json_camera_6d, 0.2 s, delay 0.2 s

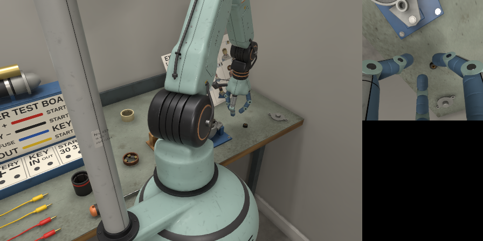R 216 -42 1129, -1 81 59, 44 -52 73, 32, tips 0 -24 146, 21 12 147, -21 12 147. Base. Camera 744, -1 -81 -59
{"arm": {"position": [0.216, -0.042, 1.129], "rotation": [-0.897, -0.269, 0.351, 0.442, -0.522, 0.729], "gripper": 0.032, "thumb": [0.000, -0.024, 0.146], "index": [0.021, 0.012, 0.147], "middle": [-0.021, 0.012, 0.147]}, "base": [0.000, 0.000, 0.000]}

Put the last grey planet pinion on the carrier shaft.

{"arm": {"position": [0.268, -0.023, 1.177], "rotation": [-0.897, -0.259, 0.359, 0.442, -0.532, 0.722], "gripper": 0.033, "thumb": [0.000, -0.024, 0.146], "index": [0.021, 0.012, 0.147], "middle": [-0.021, 0.012, 0.147]}, "base": [0.000, 0.000, 0.000]}
